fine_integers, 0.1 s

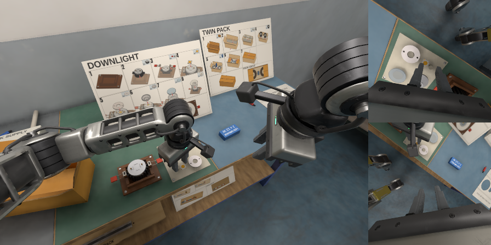R 344 -129 1015, 27 9 -96, 95 -16 26, 26. L 389 51 838, 0 0 -100, -78 63 0, 30. Base. Head 6 46. Camera 120 9 1305, 69 7 -72, 11 -99 0
34387,-12878,101495,22747,19634,4084,2612,38948,5122,83777,-13476,28322,21,3016,0,0,0,1062,8018

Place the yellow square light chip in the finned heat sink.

34403,-12861,101448,22748,19635,4081,2612,39179,4843,83977,-18079,25633,34,3016,-7,-1,1,1049,8017
